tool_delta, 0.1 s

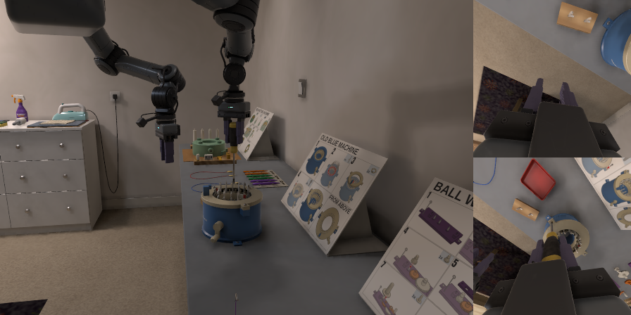R -7 205 1124, 0 100 0, 91 0 -42, 30. L -239 282 1181, 1 100 0, 48 -1 -88, 36. Base. Camera 473, 0 23 97, 100 -1 0

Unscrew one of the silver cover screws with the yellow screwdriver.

R499498502500500455470 L499500500 B500500500
